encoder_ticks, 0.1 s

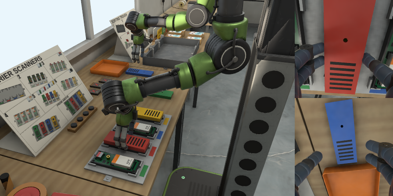R joints 8 8 78 -40 -82 -92, 502 -352 105, 0 0 -100, 3 100 0, 67, tips 0 -43 145, 12 42 147, -12 42 146. L joints 25 -14 89 36 -93 61, 326 262 37, 1 0 -100, -1 -100 0, 54, tips 0 35 145, 12 -35 147, -12 -35 146. Torso joints 816. Base. Camera 39 881 623, 27 -81 -52, -95 -32 0
2142,2135,2936,1593,1110,1002,67,0,-43,145,12,42,147,-12,42,146,2327,1890,3062,2454,986,2742,54,0,35,145,12,-35,147,-12,-35,146,816,0,0,2048

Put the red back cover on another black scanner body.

2142,2137,2917,1591,1124,1010,66,0,-42,145,12,41,147,-12,41,146,2327,1890,3061,2454,987,2742,39,0,31,145,12,-31,146,-12,-31,146,816,0,0,2048
